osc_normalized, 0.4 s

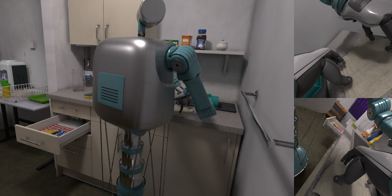R 389 -37 327, 1 3 -100, -16 99 3, 50, tips 15 14 124, 21 79 126, 4 78 125. L 533 -9 337, -1 -3 -100, -17 99 -3, 46, tips 15 -16 125, 21 -78 126, 4 -77 125. Base. Camera -669 -625 706, 76 61 -25, 64 -77 5

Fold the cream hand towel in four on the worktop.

[0.073, 0.033, -0.005, 0.006, -0.009, 0.000, 0.14, 0.003, 0.018, -0.003, 0.000, -0.021, -0.003, 0.000, -0.009, -0.003, -0.022, -0.003, -0.047, 0.000, 0.000, -0.006, 0.03, 0.000, 0.000, 0.000, 0.000, 0.000, 0.000, 0.000, 0.000, 0.000, 0.000, 0.000, 0.000]
